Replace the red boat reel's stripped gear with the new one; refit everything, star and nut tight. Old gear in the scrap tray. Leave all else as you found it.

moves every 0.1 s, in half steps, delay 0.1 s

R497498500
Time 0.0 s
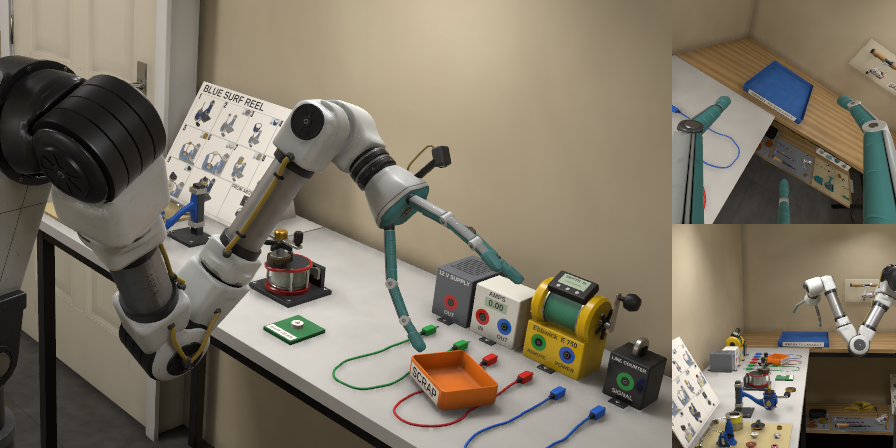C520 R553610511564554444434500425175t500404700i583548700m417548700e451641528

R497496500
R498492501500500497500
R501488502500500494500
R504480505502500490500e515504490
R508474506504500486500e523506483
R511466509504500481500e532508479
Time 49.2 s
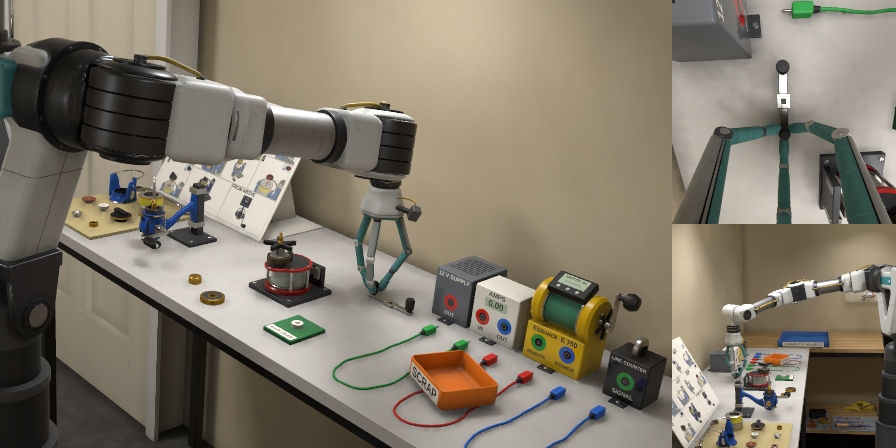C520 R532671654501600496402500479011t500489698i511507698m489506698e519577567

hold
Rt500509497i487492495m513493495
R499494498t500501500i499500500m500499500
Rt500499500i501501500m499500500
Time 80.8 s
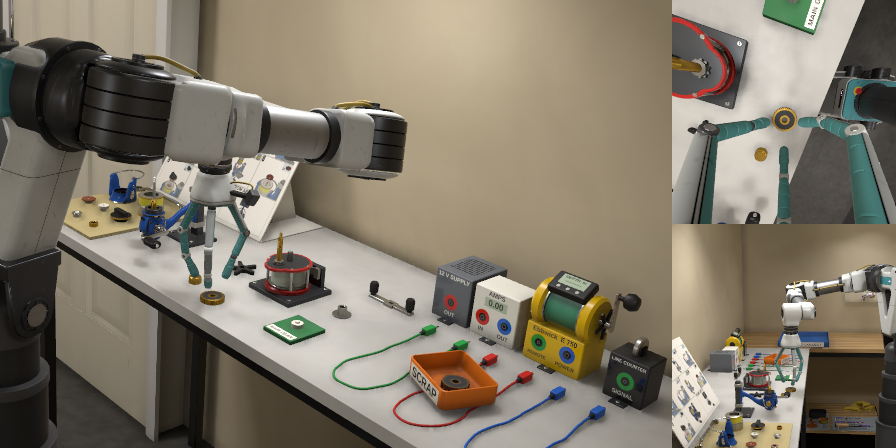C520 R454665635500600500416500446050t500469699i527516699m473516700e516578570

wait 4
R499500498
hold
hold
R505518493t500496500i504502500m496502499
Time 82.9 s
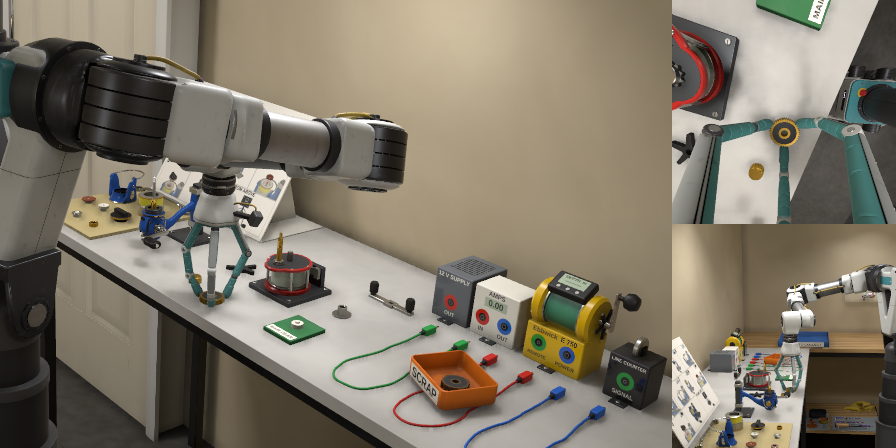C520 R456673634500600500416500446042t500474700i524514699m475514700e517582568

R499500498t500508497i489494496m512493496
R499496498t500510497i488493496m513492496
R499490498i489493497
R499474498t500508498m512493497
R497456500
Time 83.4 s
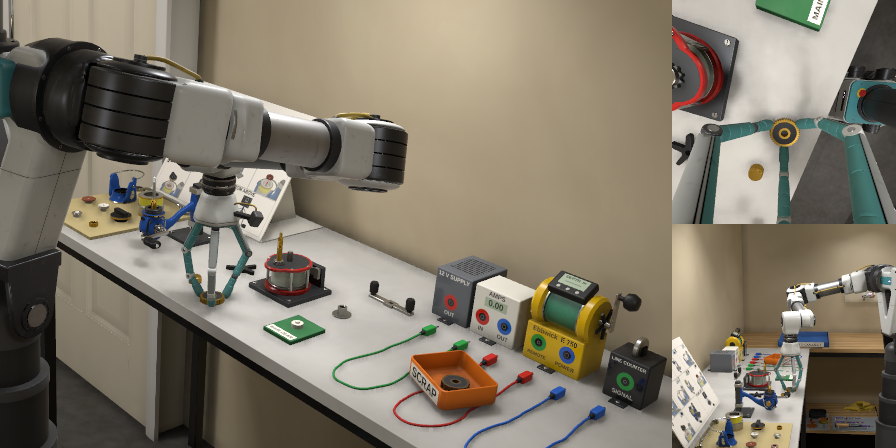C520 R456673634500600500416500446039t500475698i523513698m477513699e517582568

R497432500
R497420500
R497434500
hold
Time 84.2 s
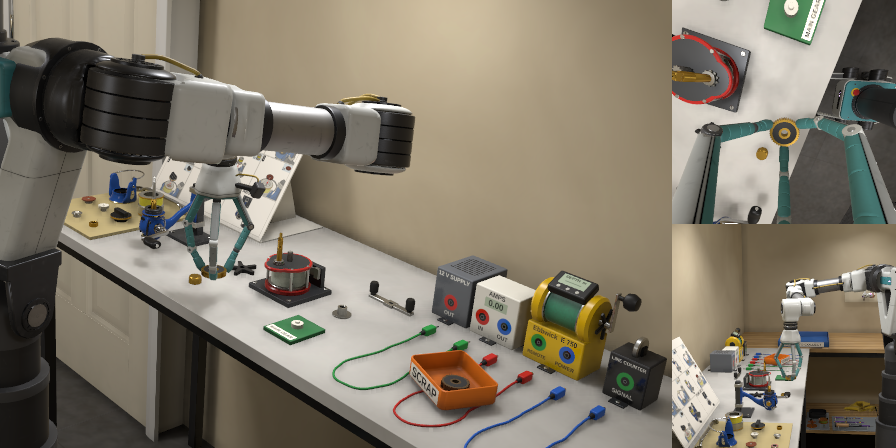C520 R456660634500600500416500446039t500475698i523513698m477513699e519575568

R500422500500518500500
R514388507500528500500
R532380513499536498500e514432491
R563400528499540498500
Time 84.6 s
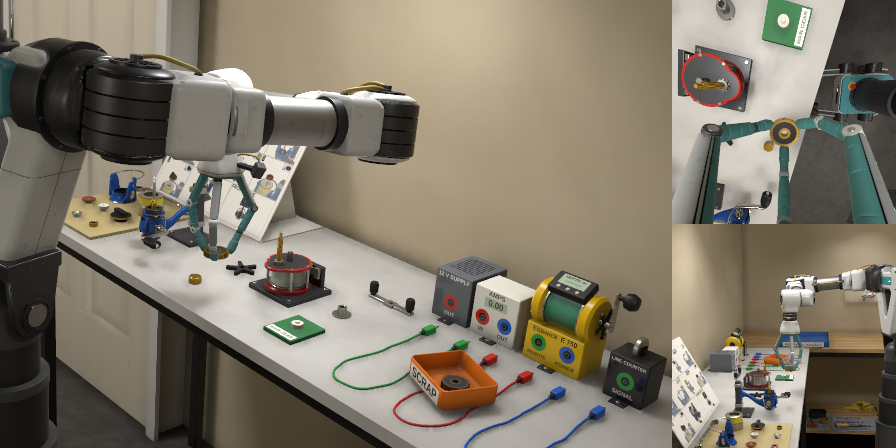C520 R457648635500600500411500455039t500475698i523513698m477513699e519571567

R593428542500542500500
R614460551500540500500
R619480551500536500500
R601504543500528500500
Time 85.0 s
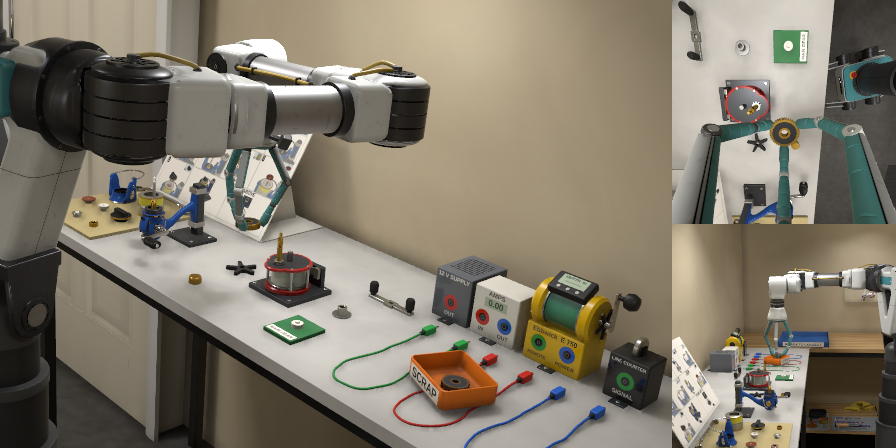C520 R473637641500600500403500477039t500475698i523513698m477513699e522563565

R573522530500520500500
R541528518
R519528507500506497500
R504530502
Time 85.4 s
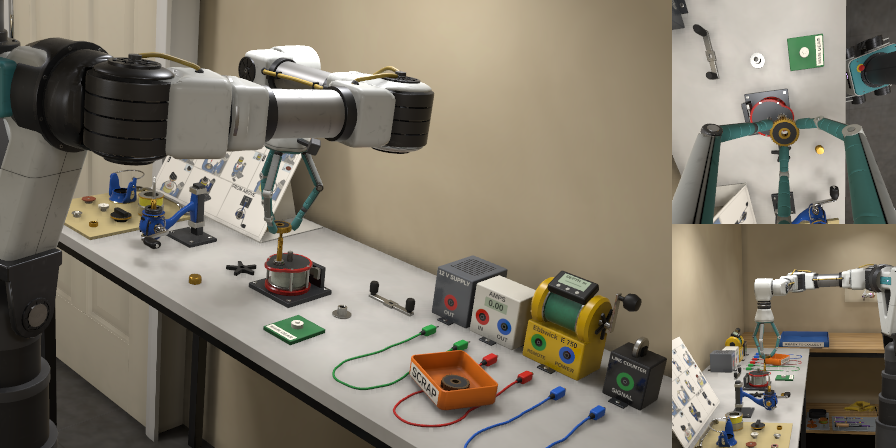C520 R485641646499600500401499487039t500475698i523513698m477513699e523565563

R499534498
R497542500
R497548500e499520498
R497550500
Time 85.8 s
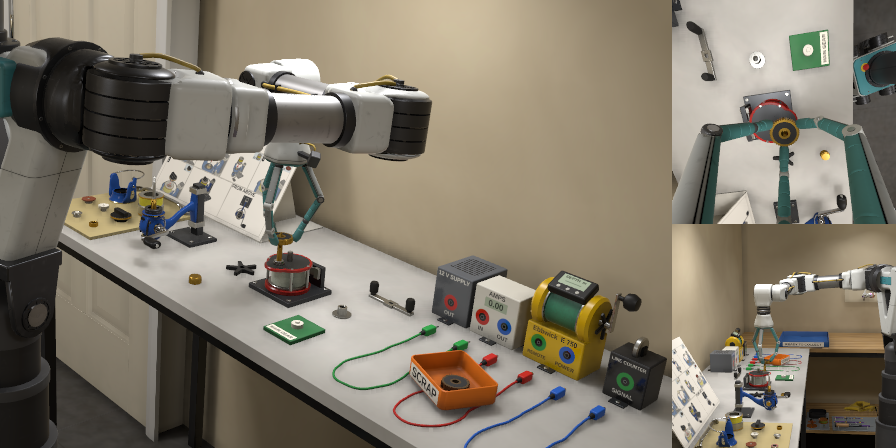C520 R485647646500600500401500488039t500475698i523513698m477514699e523568563

R497546500
R497534500
R497524500
hold
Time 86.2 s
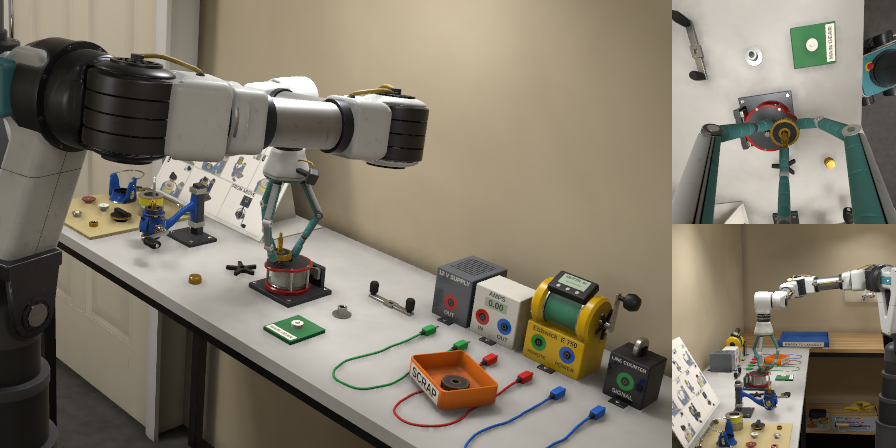C520 R485654647500600500401500488039t500475698i523513698m477514699e522571563

hold
Ri488494497
hold
hold
Rt500504499i494497498m506496498
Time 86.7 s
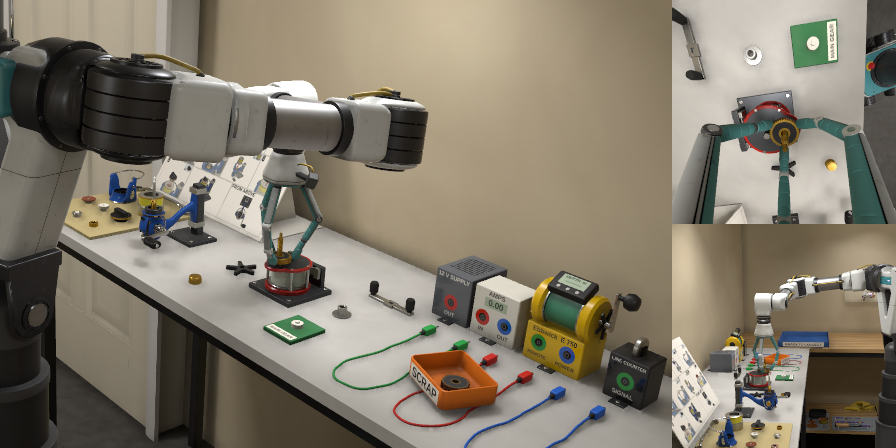C520 R485656647500600500401500488039t500475698i523513698m477513699e522572563

Rt500499500i500499500m501500500
Ri501500500m499501500
R496494498t500499500i501501500m499501500
R496486498t500498500i502501500m498501500
R499472498t500497500i502501500m498501500
R503440497t500495500i504502500m496502500
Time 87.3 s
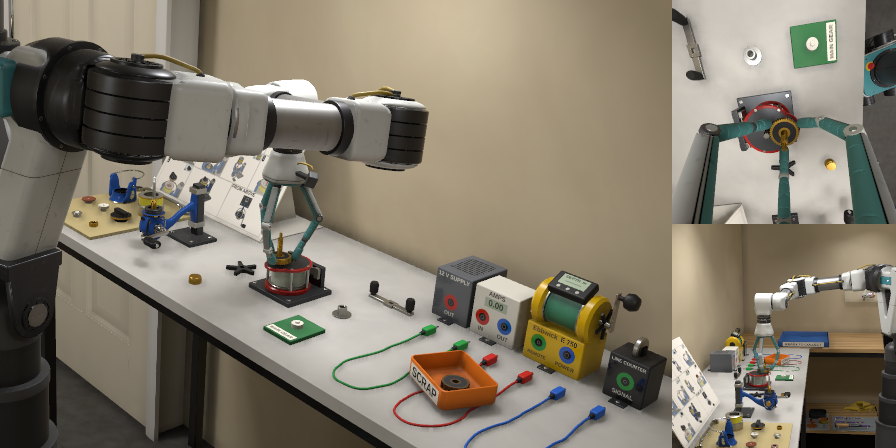C520 R485655646500600500401500488045t500472699i525514699m475515699e522572563

R514414491t500495501i503502501
R546412474i503502501
R582430454e539462435
R610464441t500499500m499501500e545478414
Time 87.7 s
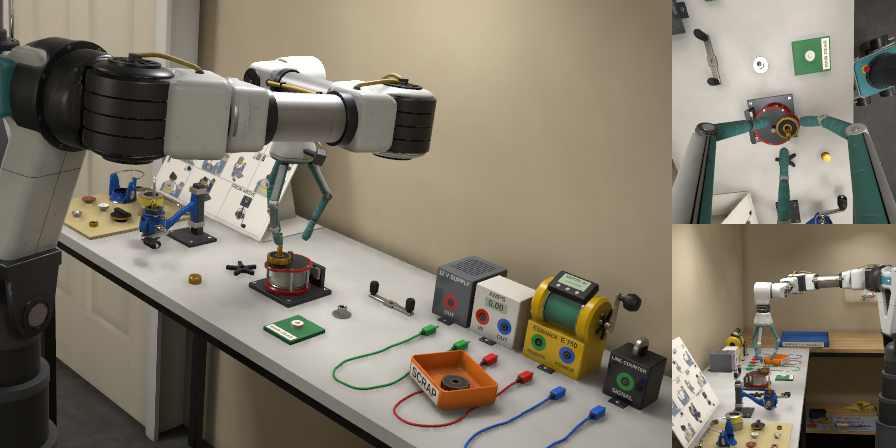C520 R490643644500600500401500488054t500466699i529517699m471517699e524567561

R620494435e543492411
R613536438e535514415
R595570448e526530428
R568602463e514544451
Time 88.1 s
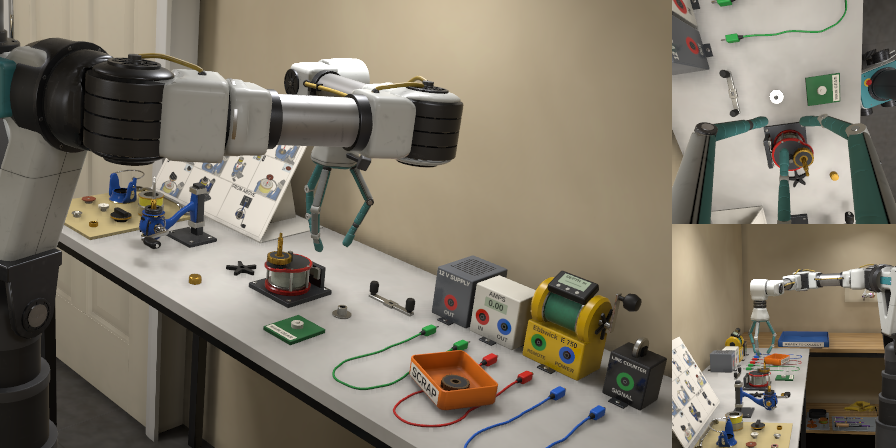C520 R509643634500600500401500488056t500466699i530517700m470517699e531564547

R540618476e503552476
R520614486e496552493
R506596495e494544500
R500564497
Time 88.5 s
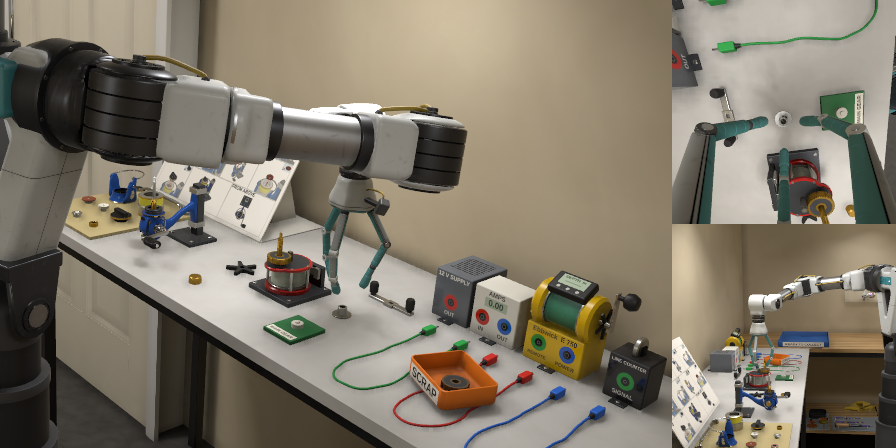C520 R516662630500600499401500488056t500466699i530517700m470517699e533572542

hold
hold
hold
hold
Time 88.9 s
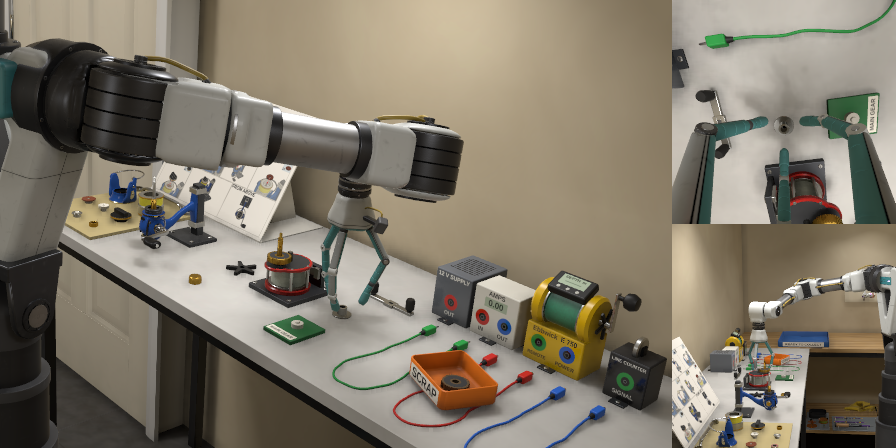C520 R516668630500600500401500488056t500466699i530517700m470517699e532575542

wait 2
R497510500t500505500i495497500m504497500
R497520500t500511500i490495500m509495500
R497526497t500512500i489494500m509494500
R499520498t500512500i489494500m509494500
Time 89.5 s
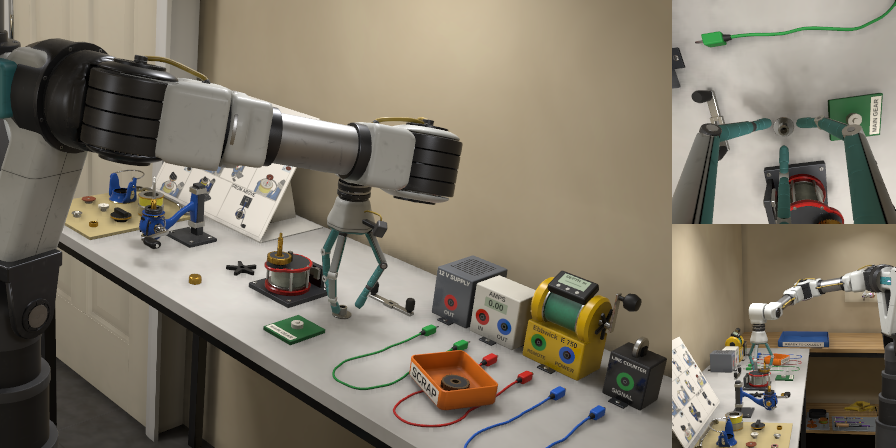C520 R516670630500600500401500488040t500474699i523513700m477514699e532576542

Rt500511500i490494500m509494500
Rt500505500i496497500m509495501
Rt500504500i497498500m504498500
Rt500501500
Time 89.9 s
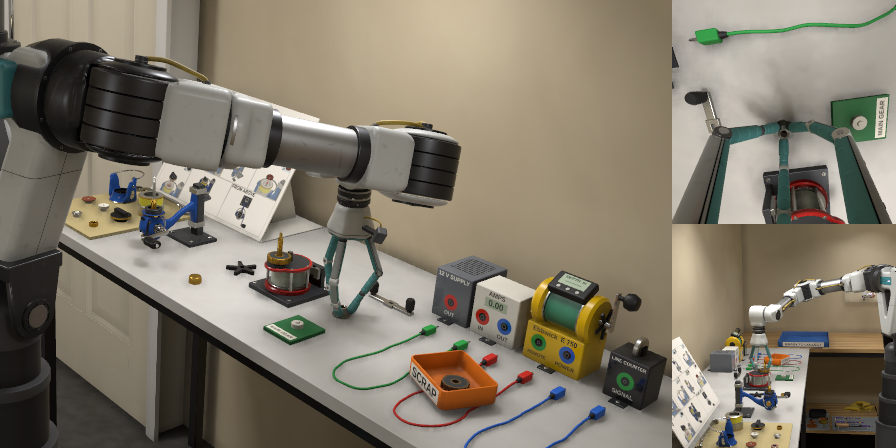C520 R516672630500600500401500488017t500485699i513507700m487507700e532578542

Rt500506498i492496497m505497497
Rt500504499i494497498m504498498
R497494500t500504499m505498499
R497488500t500505499i494496498m506497498
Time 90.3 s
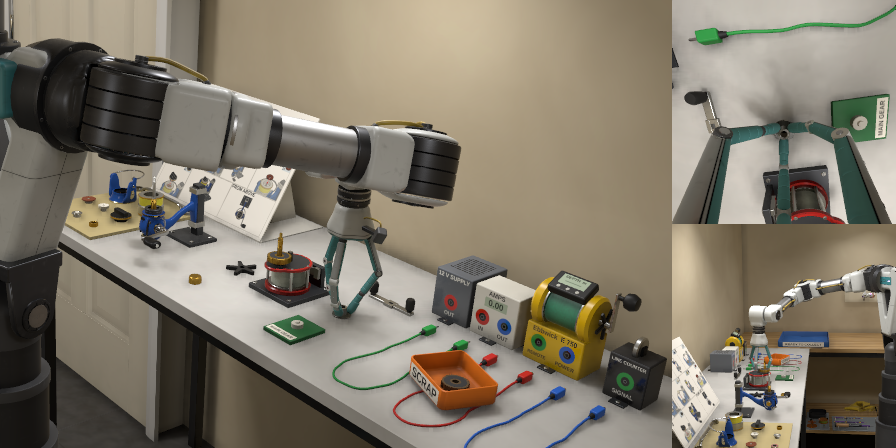C520 R516672630500600500401500488015t500487699i511507699m487507699e532578542

R497472500i493495498m507496498
R497456500t500505498i492495497
R497436500
R497426497t500506498m507496497
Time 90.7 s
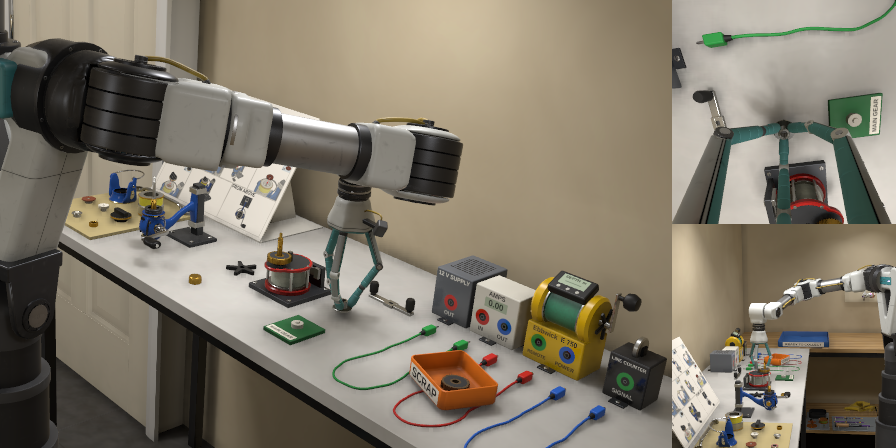C520 R516668630500600500401500488014t500487699i511506699m487507699e532576542

R497440500m508496497
R497464500i492496497
hold
Ri491495497m508495497
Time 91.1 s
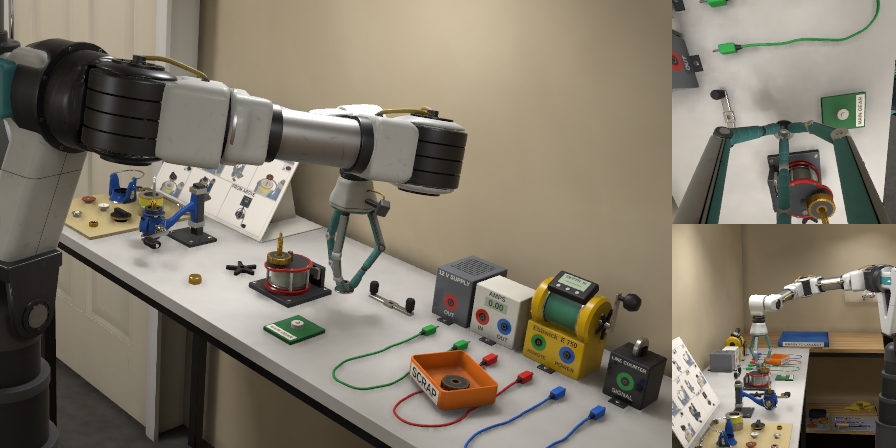C520 R516660630500600500401500488014t500487699i511507699m488507699e533573541

hold
Rt500506498
R496476498t500507498m509495497
R497438500i490495496e505470493
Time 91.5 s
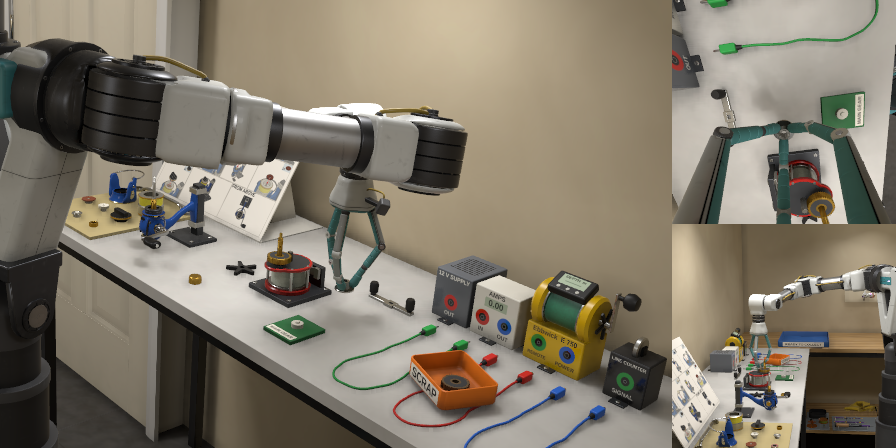C520 R516659630500600500401500488014t500487699i511507699m487507699e533572541

R488400505e504454499
R471376512i490494496m510495497e501442510
R441384526
R407412545
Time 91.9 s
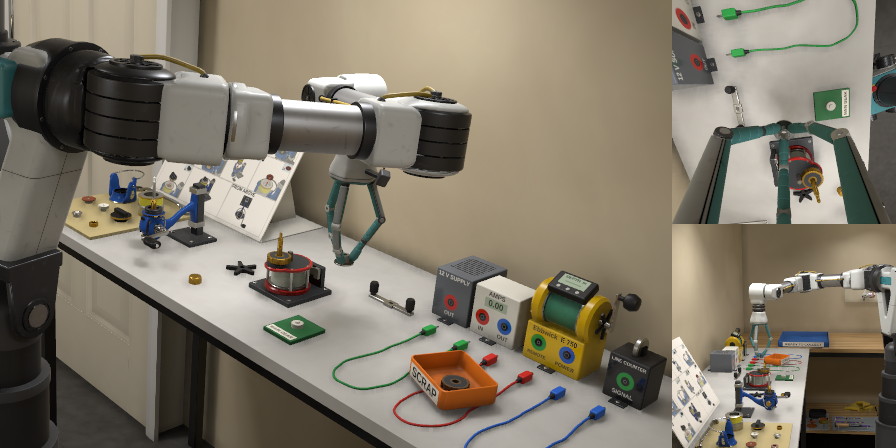C520 R514644631500600500401500488013t500488699i510507699m487507699e533566541

R382448558
R370474566
R377496559
R400514546e463508568
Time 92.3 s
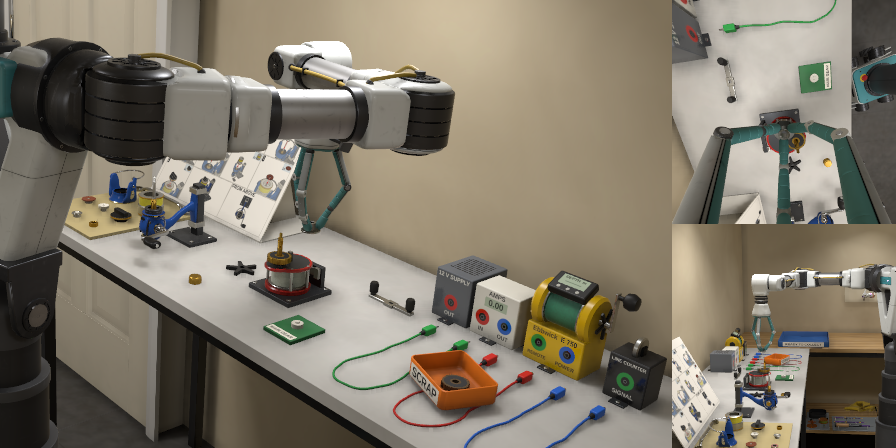C520 R496636641501600500401501488013t500488699i511506699m487507699e529562553

R432526531501500502500
R463528515
R484526506
R494526500
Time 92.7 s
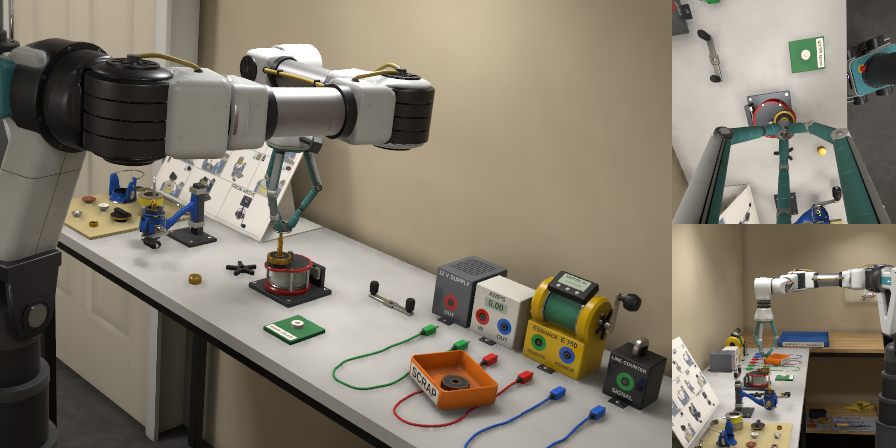C520 R485640646500600500401500488013t500488699i511506699m487507699e523564562

R497530500
R497536500
R497540500
R497542500
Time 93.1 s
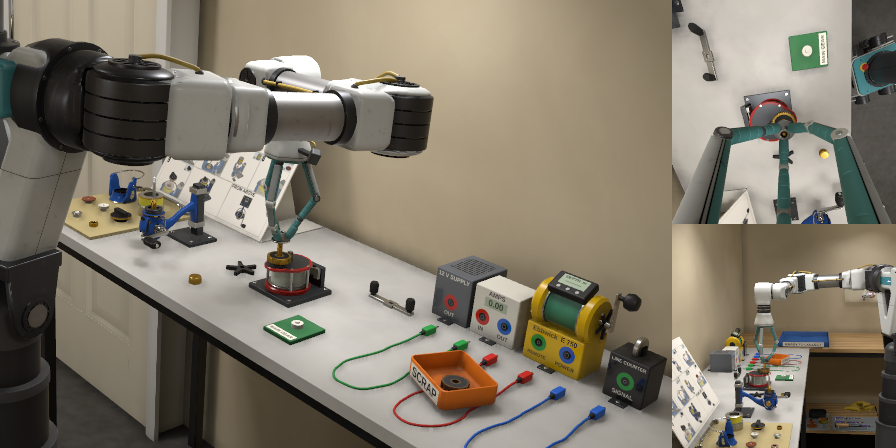C520 R485645646500600500401500488013t500488699i511506699m487507699e523566563

R499536498
R497528497
R497516497
R497506500
